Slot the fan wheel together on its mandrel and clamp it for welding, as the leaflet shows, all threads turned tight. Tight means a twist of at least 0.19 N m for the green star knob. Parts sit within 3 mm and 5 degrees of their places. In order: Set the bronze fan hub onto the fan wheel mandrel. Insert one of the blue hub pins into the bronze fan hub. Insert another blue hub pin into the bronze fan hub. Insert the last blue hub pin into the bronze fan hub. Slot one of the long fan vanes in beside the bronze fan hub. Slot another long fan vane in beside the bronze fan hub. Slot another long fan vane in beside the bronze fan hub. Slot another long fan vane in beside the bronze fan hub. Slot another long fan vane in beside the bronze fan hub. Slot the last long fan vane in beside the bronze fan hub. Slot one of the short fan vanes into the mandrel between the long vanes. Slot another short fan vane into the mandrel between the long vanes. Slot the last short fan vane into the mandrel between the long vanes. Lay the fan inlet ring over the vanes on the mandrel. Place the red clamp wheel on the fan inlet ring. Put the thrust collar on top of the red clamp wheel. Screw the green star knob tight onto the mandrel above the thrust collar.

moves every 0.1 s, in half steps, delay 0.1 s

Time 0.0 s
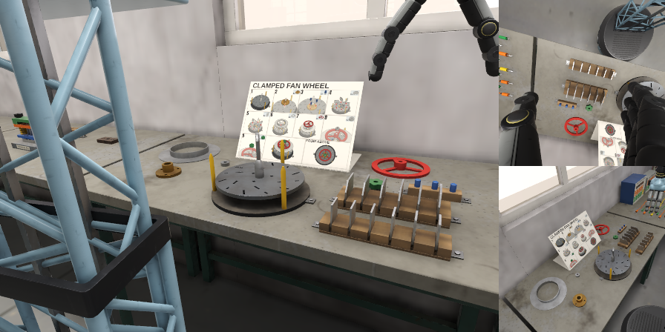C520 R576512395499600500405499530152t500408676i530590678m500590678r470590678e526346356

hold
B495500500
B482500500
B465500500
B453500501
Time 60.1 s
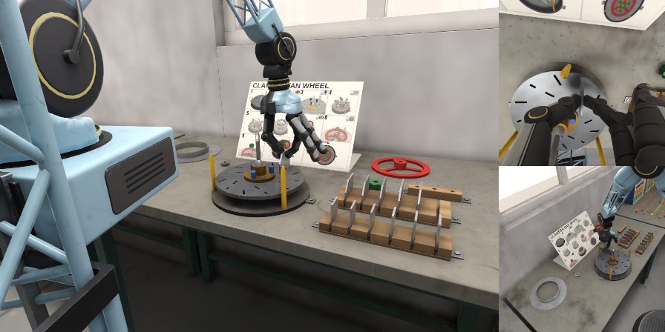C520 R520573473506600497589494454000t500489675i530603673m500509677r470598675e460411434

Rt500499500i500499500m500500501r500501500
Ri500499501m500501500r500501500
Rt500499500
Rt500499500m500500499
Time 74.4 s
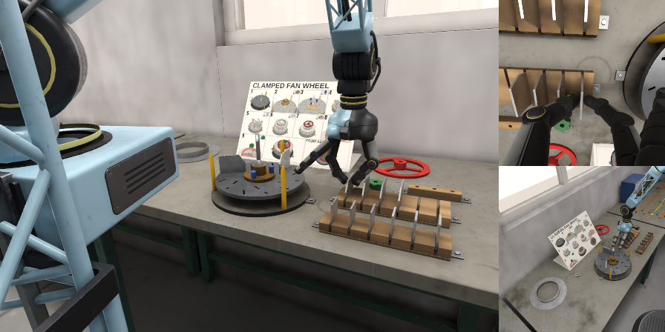C520 R557581440500600500413500549004t500485676i530625657m500512678r470625657e519416387

R500498500t500506500m500495500
R500486500t500504498m500493497
R499472502t500511494i500497503m500481490r500497503
R491454507500498500500t500518490i500493506m500470483r500493506
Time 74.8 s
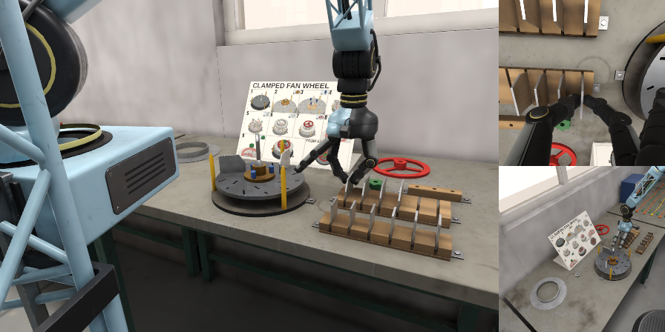C520 R557578440500600500413500549000t500487676i530624657m500510678r470624657e518414386

R482442515500494500500t500520490i500492507m500469482r500491508
R457434533499484502500t500520490i500492506m500469482r500492507
R433428551501474503500i500492506r500492506
R415422561501464503500i500492506r500492506
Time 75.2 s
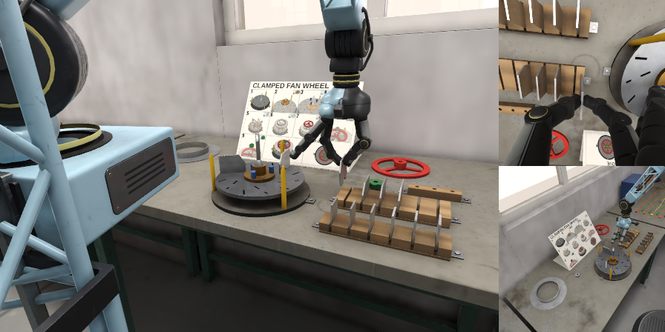C520 R550566446499600501408499539000t500488675i530615665m500509678r470614666e510407384

R409420562501458503500i500492505
R402428563501450503500i500492505r500495504
R396440561500444504500i500495503r500497502
R389466564499440506500i500494503
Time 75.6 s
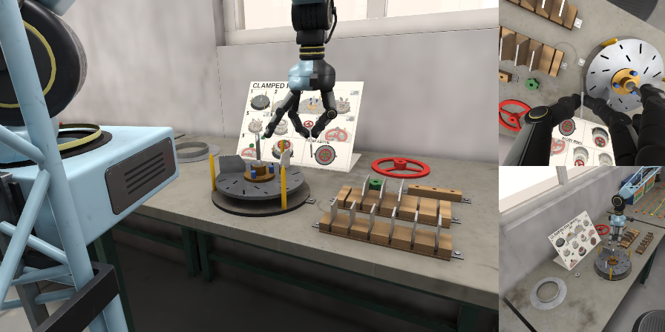C520 R530551459498600501400498506000t500488675i530606671m500509678r470608671e500399383

R387494568499440506500i500494503
R394528572500442504500
R404552575500446504500i500495503
R424570573500450504500i500495502
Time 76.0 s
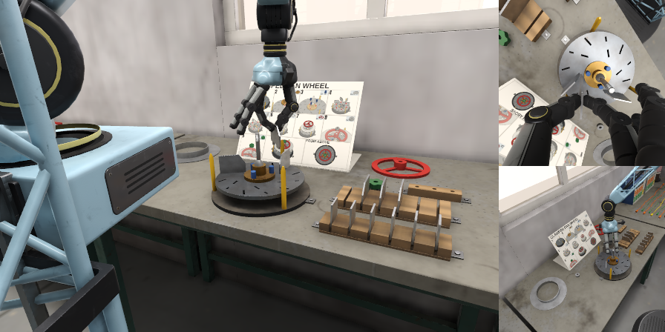C520 R508554473495600498406495466000t500488675i530600674m500509678r470607671e501403393

R447576566500458504500
R473564542501472503500
R488546521502488501500i500498501
R497522505
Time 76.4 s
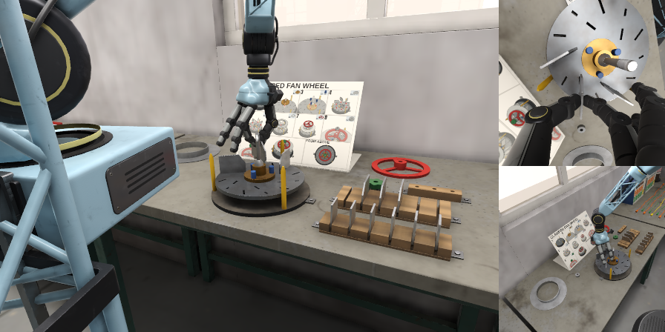C520 R501568482494600496416493446000t500488675i530596676m500509678r470607671e506414405

hold
R500498500500500500500
hold
hold
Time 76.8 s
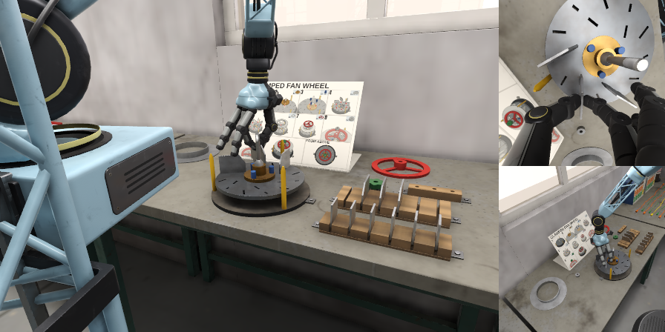C520 R501568483494600496416493446000t500488675i530594677m500509678r470607671e506415406

R500502500500498500500
R499506502
R499506502
R497506501
R498506499
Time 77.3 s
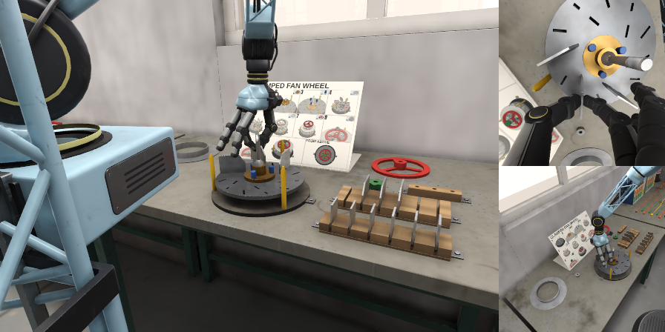C520 R500569483494600496417493445000t500488675i530594677m500509678r470607671e506416407

R500506500
R500506500
R500508500
R498508499
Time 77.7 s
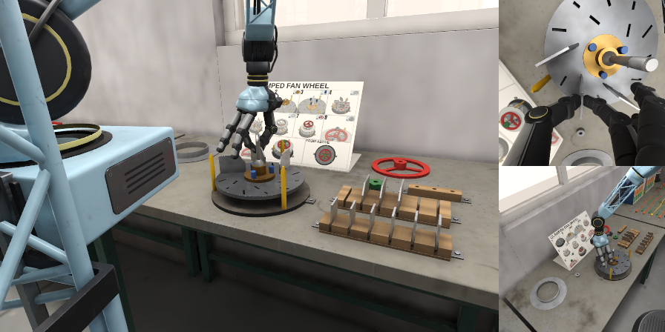C520 R500571483494600496417493445000t500488675i530594677m500509678r470607671e507416407

R500508500
R500506500
R500504500
R500502500
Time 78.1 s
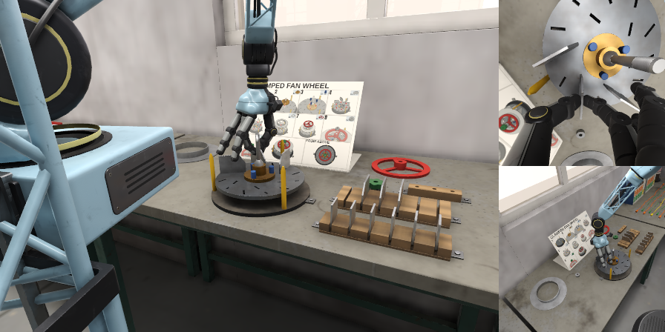C520 R500572483494600496417493445000t500488675i530594677m500509678r470607671e507417408

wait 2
Rt500510496m500483492
Rt500499500m500499500
Rm500501500
Rt500499500
hold
Rt500499500m500500499
Rt500495499i500502499m500505499r500501499
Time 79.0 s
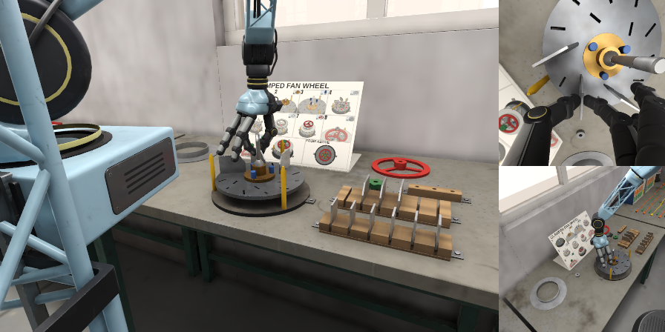C520 R500573483494600496417493445002t500486676i530594677m500511678r470607671e507417408

Rt500493500i500516492m500507500r500509494
Ri500523487r500510493
Rt500497500i500522486m500503500r500511492
R500492500i500515489r500509493
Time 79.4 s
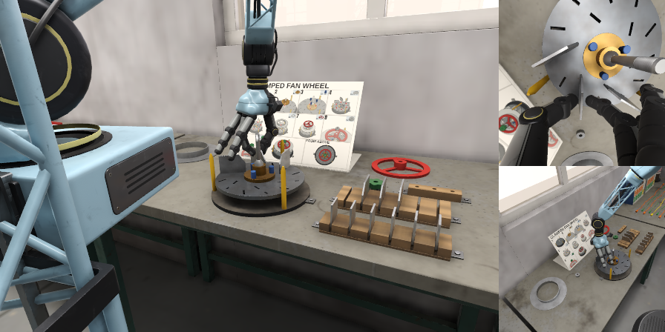C520 R500573483494600496417493445014t500480676i530614666m500517678r470617664e507417408

R500476500t500501500
R509462496501506498500i500506495r500505495
R523454488501518498500r500504496
R547458479501544498500i500503497r500505496
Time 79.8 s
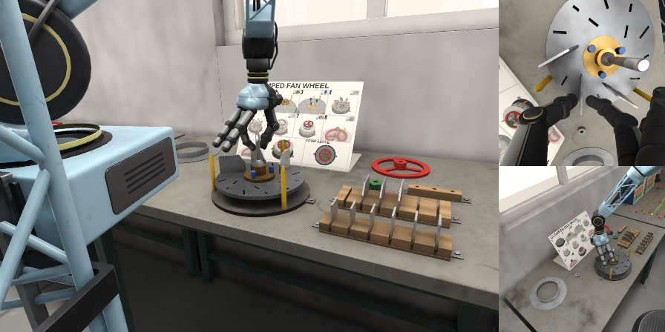C520 R502566482494600497414494450013t500481676i530623659m500517678r470620661e505413404

R577468469502576497500r500503497
R599482459501596494500r500505496
R609496451501600494500i500503497r500502498
R610504440499588495500
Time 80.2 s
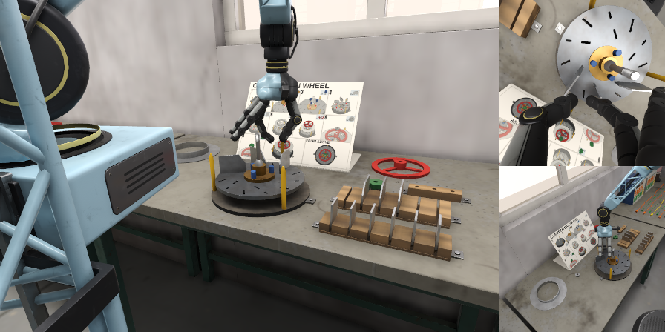C520 R520562474497600501400497508013t500481676i530622660m500517678r470624657e502407398

R611508427499568495500
R610508417500544496500
R604514411499526497500
R599524408498514499500
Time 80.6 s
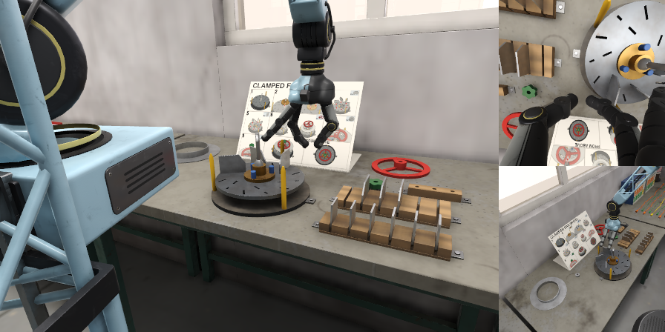C520 R543564458500600501410499544013t500481676i530622659m500517678r470625657e506407391

R595534410498506499500
R588542411499504497500
R580544417
R561542436500502500500
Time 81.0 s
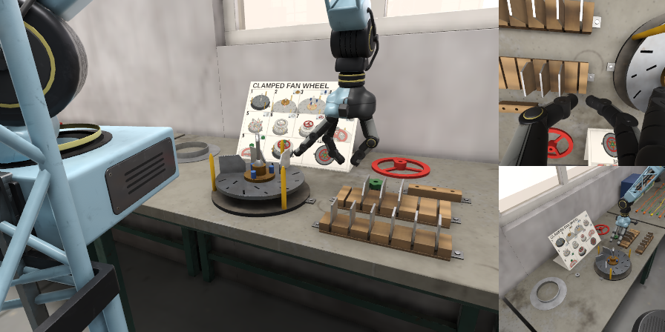C520 R561572440500600500412500547013t500481676i530622659m500517678r470625657e516412383

R540540461500502500500
R520538482
R505534496
R500524500
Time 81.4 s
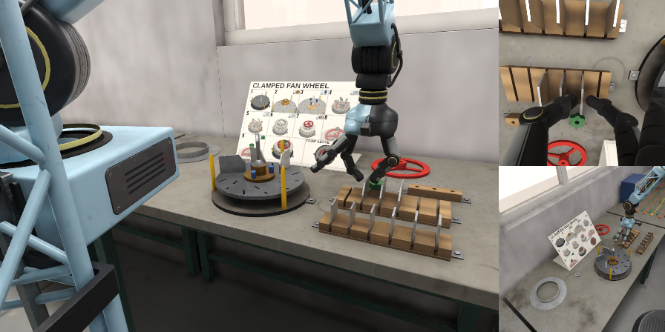C520 R566580435500600500412500548013t500481676i530622659m500517678r470625657e522417382

R497512501
R499502502
hold
hold
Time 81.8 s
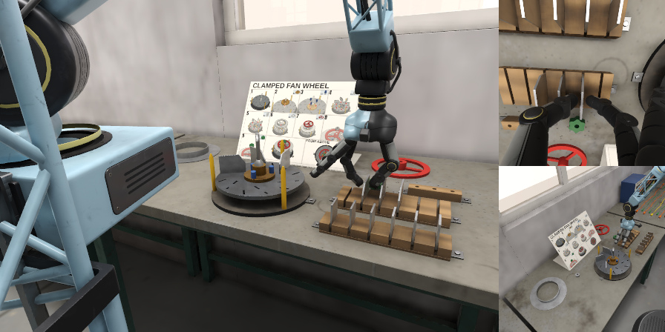C520 R566581435500600500412500548013t500481676i530622659m500517678r470625657e522418382

hold
hold
hold
Rt500502500i500503498m500499500
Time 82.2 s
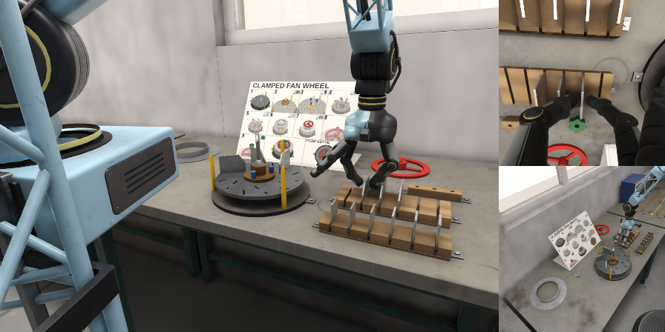C520 R566581435500600500412500548013t500481676i530622659m500517678r470625657e522418383

Rt500504500m500496500
Rt500504500
Rt500504500m500496500
Rt500504500m500496500
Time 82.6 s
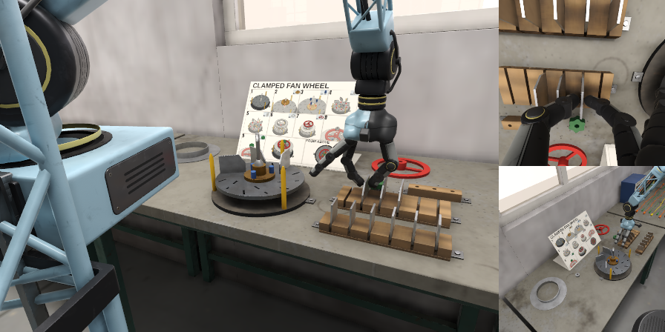C520 R566581435500600500412500548006t500484676i530624657m500514678r470625657e522418383

Rt500504500m500496500
Rt500504500m500496500
Rt500501500m500499500
Rt500508496i500496504m500487494r500496503
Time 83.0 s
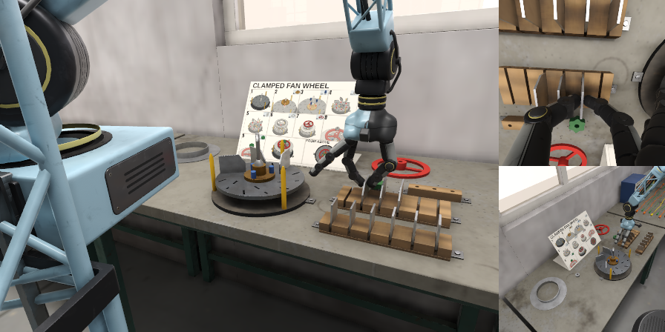C520 R566581435500600500412500548001t500487676i530625657m500512678r470625657e522418382

Rt500515492i500493506m500476487r500493506
R500496500t500519490i500493506m500470483r500493506
R500486500i500492506m500472484r500492506
R497472501500502500500i500492506m500471484r500492506
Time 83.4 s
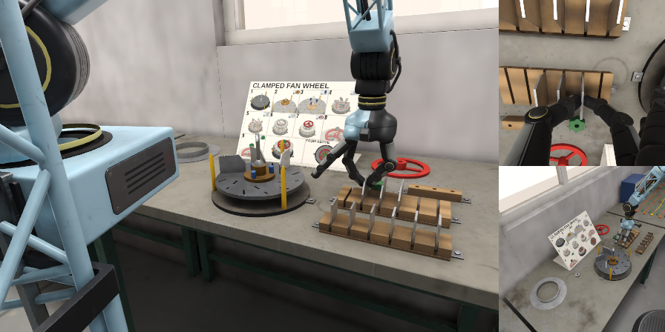C520 R566580435500600500412500548000t500489675i530618663m500510677r470617663e522417382

R493460500500506500500i500492506r500492506
R477454503500518500500i500492505r500492505
R448456509500546500500i500492505r500492505
R421462516502572501500i500492505r500492505
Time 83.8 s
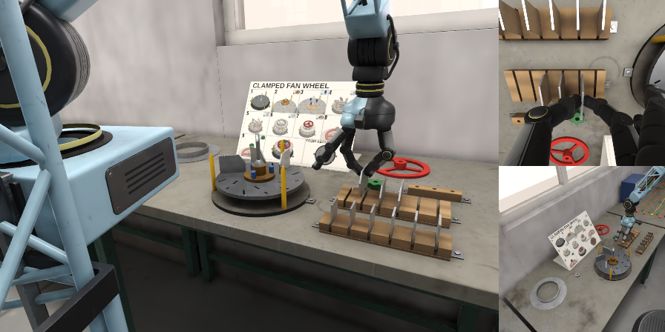C520 R562572436500600501421500561000t500489675i530608670m500510677r470607670e515410382

R407466519502590504500i500492505r500492505
R404468517502596504500i500493504r500492504
R404472517503598502500
R400474519503594502500
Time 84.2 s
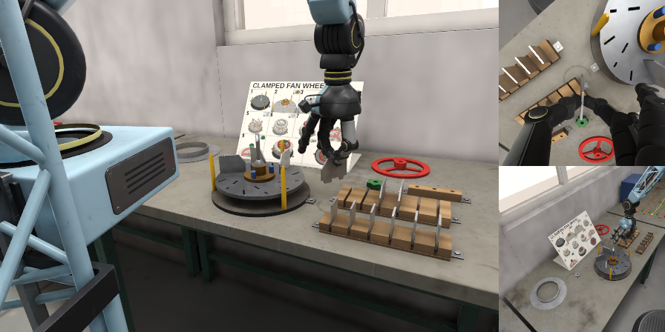C520 R542565439500600503475498597000t500489675i530600675m500510677r470598675e498400390

R404474520502584501500i500498501r500496501
R410476518502574501500
R413476518502568501500
R416476515502562501500
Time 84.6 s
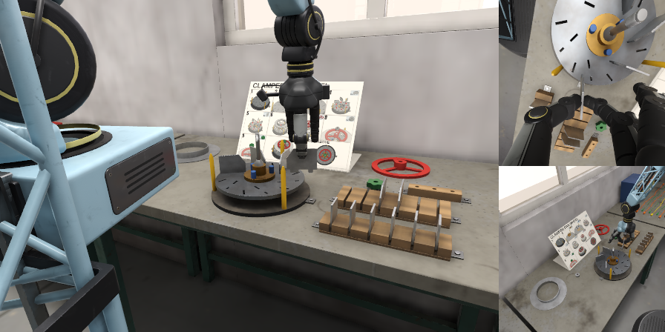C520 R523560443502600504530496595000t500489675i530598675m500510677r470594676e480393396

R420476513502558501500
R424484506502556501500
R427494494500558500500
R436516478500554500500
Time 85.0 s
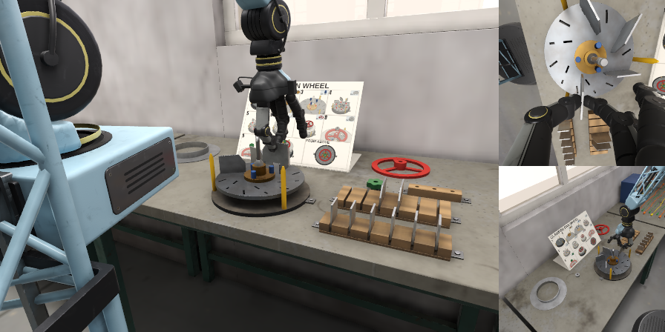C520 R508557444504600503566495575000t500489675i530598675m500510677r470594676e465388398

R455544466500546500500
R477558465500534500500
R492552479500518500500
R497532493500506500500
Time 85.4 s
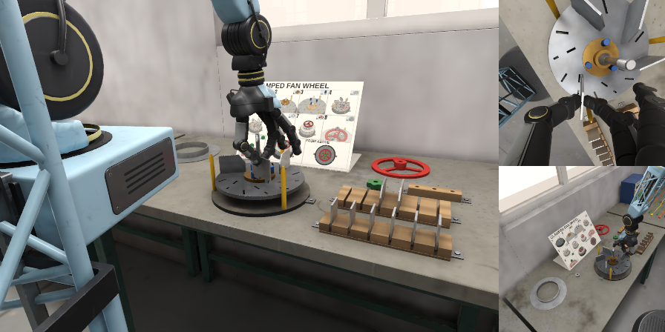C520 R501567438505600502583494556000t500489675i530598675m500510677r470594676e464391405

R498514499
hold
hold
hold
R501502498500502500500
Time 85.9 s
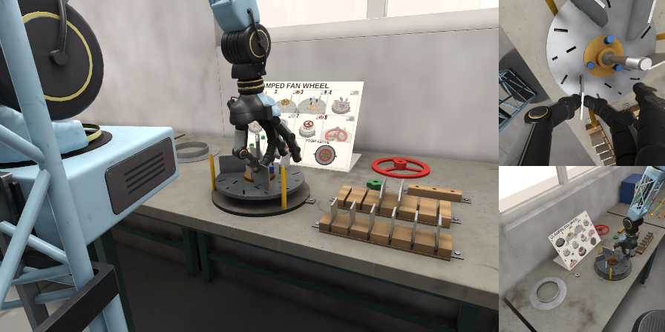C520 R501568438505600502583494555000t500489675i530598675m500510677r470594676e465392406

R499506497
R498508499
R500506500
R500506500
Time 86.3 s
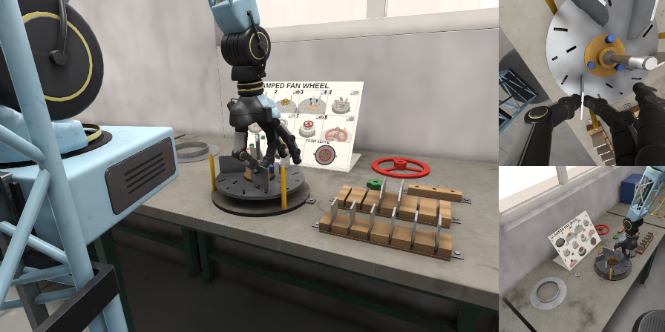C520 R501570438505600502584494555000t500489675i530598675m500510677r470594676e466393407

R500506500
R500506500
R500508500
R500508500
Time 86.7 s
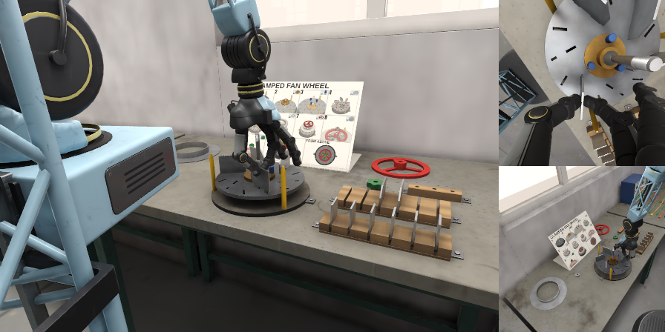C520 R501571438506600502584494555000t500489675i530598675m500510677r470594676e467394408

R500508500
R500506500
R498506499
hold
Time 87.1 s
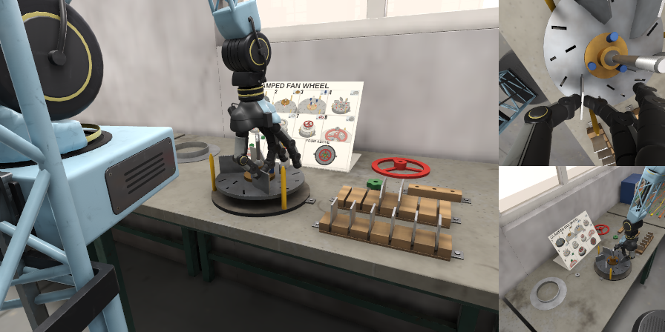C520 R501573438505600502584494555000t500489675i530598675m500510677r470594676e468395409

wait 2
Rt500513494i500499500m500478489
Rt500505498m500492497
Rt500499500i500501500m500500501
Ri500501500m500501500
Rt500499500
Rt500499500m500500499
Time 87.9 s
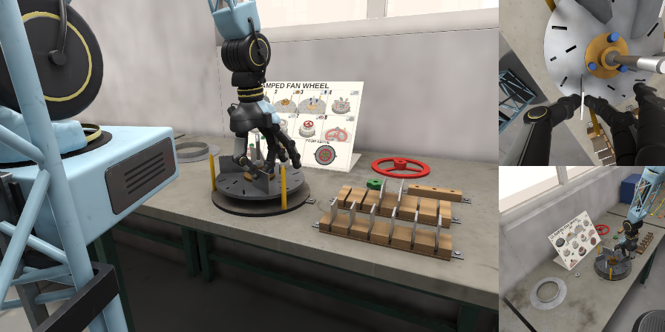C520 R501573438505600502584494555002t500487675i530598675m500512678r470594676e468395409

Rt500496500i500503498m500502499r500504498
Rt500496500m500503500
Rt500496500m500503500
Ri500510494r500511495
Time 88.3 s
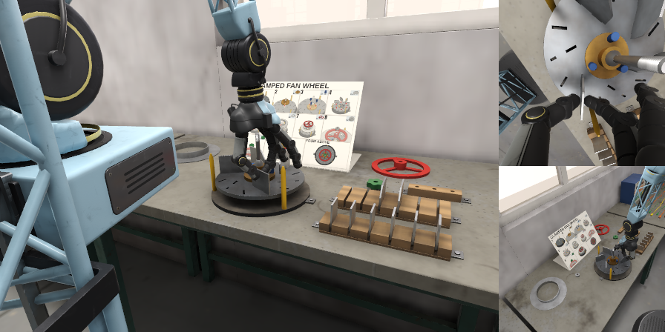C520 R501573438505600502584494555007t500484675i530601674m500514677r470597674e468395409

R500498500t500498501i500516490m500502501r500514492
R500488500t500498501i500516489r500520488
R503476499i500514489r500517488
R507462500500496500500i500510492m500501500r500513490
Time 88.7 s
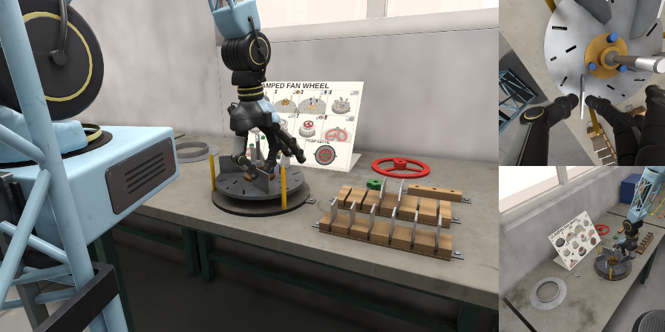C520 R501571438506600502583494555011t500482676i530617663m500516678r470616664e466393407

R519454500500488500500i500507494r500508494
R546448504500468500500i500504497
R571450505499450502500
R582466502499442502500i500501499
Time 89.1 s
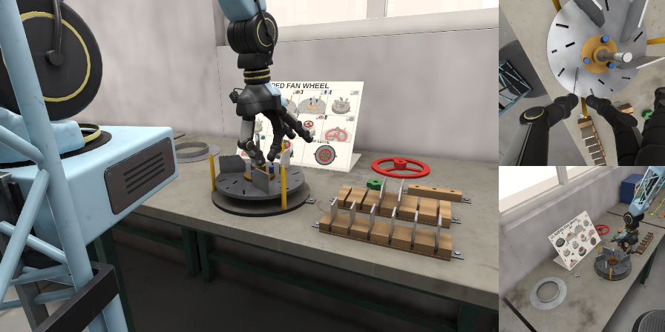C520 R509561439505600503571494571012t500481676i530624657m500517678r470625657e468389398

R580484499499440502500
R575494496497440501500
R579504493497438501500
R582514488500434500500r500501499
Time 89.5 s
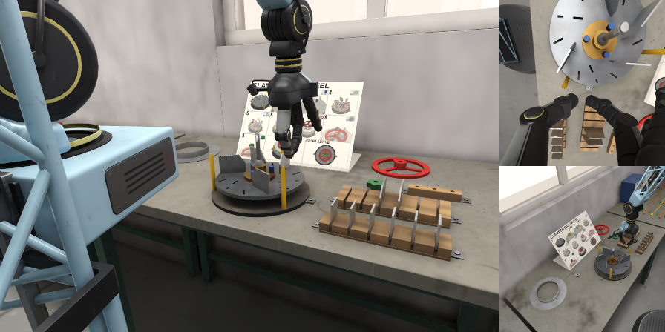C520 R525559438502600503534496594012t500481676i530624657m500517678r470624658e480391392

R588522485500428500500
R596526483498422499500
R603528484497416501500
R607530485497412501500
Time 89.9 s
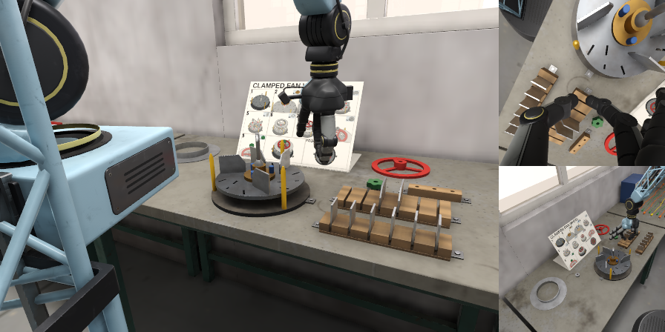C520 R544564435499600502480497598012t500481676i530624657m500517678r470624658e499399386

R609530481498412499500
R606532482498412496500
R601534483498418496500
R585536486499432497500
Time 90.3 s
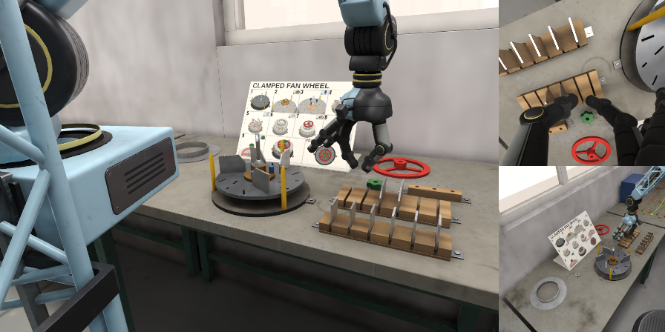C520 R566570431499600500426499568012t500481676i530624657m500517678r470624658e517411379

R563536488499452497500
R534536494501474498500
R512536500501490498500
R502532501
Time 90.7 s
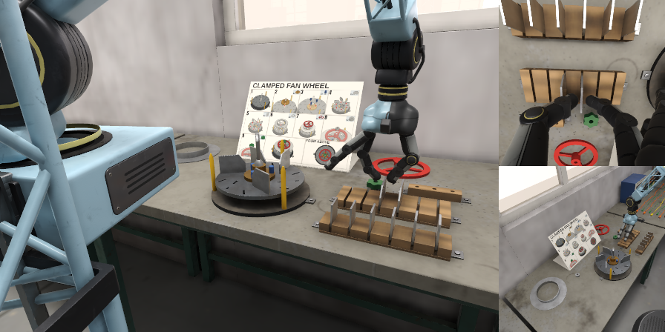C520 R575578430499600500413499549012t500481676i530624657m500517678r470624658e526419376

R499522502
R497512501
hold
hold
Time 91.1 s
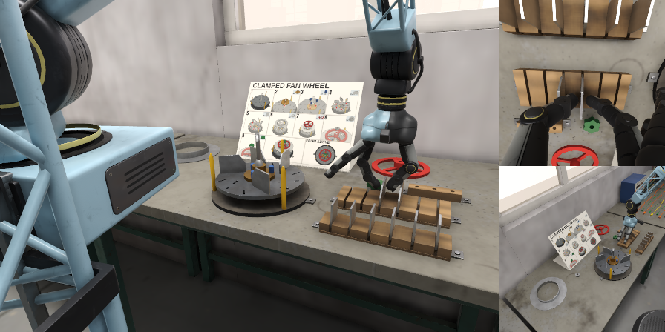C520 R575581430499600500413499549012t500481676i530624657m500517678r470624658e527421377

R500498500
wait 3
R500498500
hold
hold
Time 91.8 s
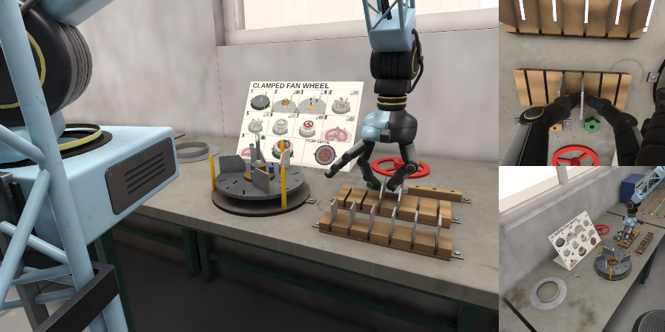C520 R575581430499600500413499549012t500481676i530624657m500517678r470624658e526420377

hold
Rt500503500m500498500r500501499
Rt500505500m500496500
Rm500496500
Rt500505500m500495500
Rt500505500m500495500
Rt500505500
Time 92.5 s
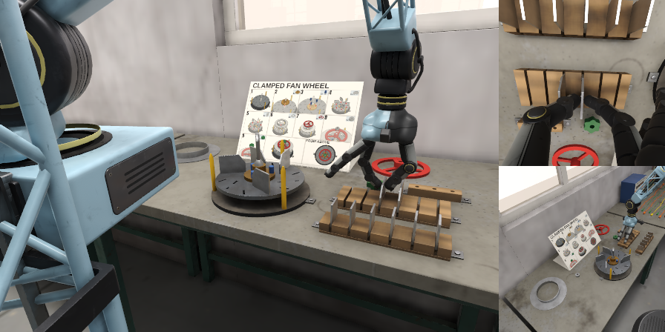C520 R575581430499600500413499549003t500486676i530624657m500513678r470623659e526421377

R500496500t500502499m500497499
R500488500t500509495i500495504m500485492r500499501
R497478501t500516491i500493506m500474485r500495504
R497468501t500519490i500492506m500470483r500492507
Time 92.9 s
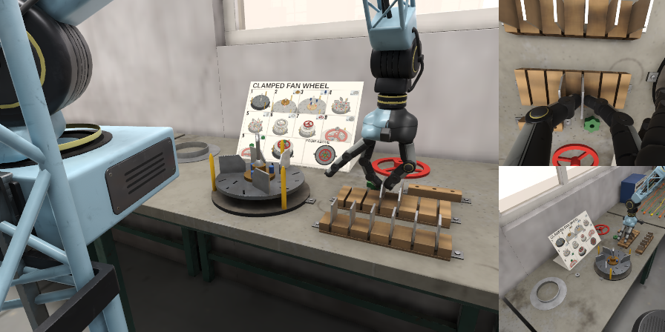C520 R575579430499600500413499549000t500488676i530622659m500511677r470622659e525419377

R488468504500504500500i500492506r500491507
R471472510500514500500i500492506r500492506
R448478520502528501500i500492505r500492506
R425478528502540501500i500492505r500493505
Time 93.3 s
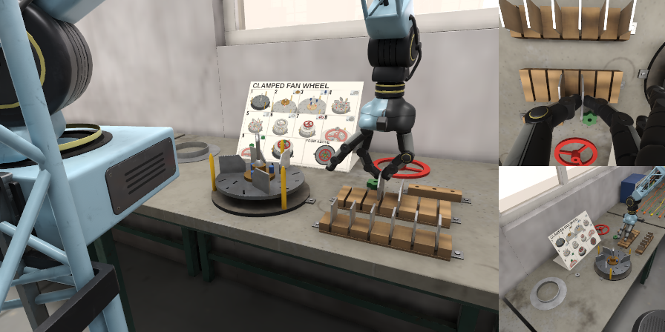C520 R571574431499600500416499555000t500489675i530613666m500510677r470612667e520414378

R409476532501550503500i500492505
R401474537502554504500i500492505r500499501
R399474537502554504500i500492504
R400474536503554502500i500492504
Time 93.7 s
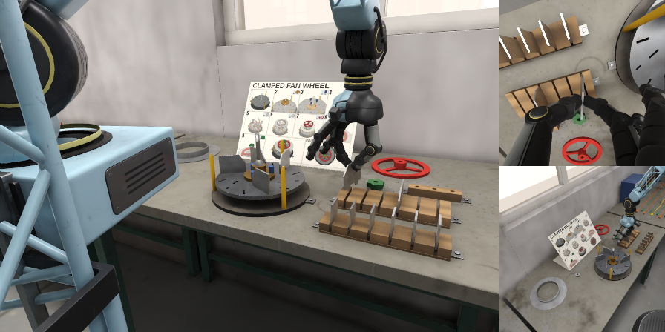C520 R553569438499600502440497580000t500489675i530603672m500510677r470608670e507405385

R397480536503554502500i500492504
R396488538503554502500
R402498535502550504500
R417506530502542504500
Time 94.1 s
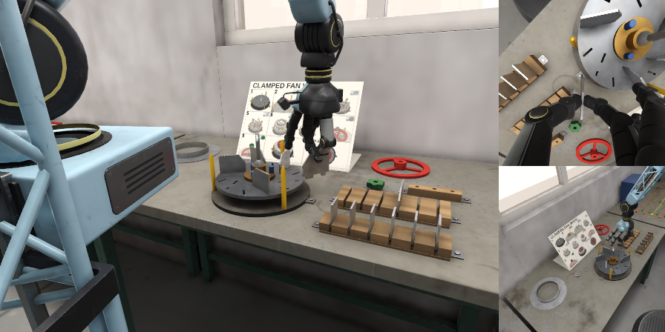C520 R532565446500600505475495597000t500489675i530595676m500510677r470607671e493398393

R437512520502530501500
R462516512502518501500
R482512508
hold
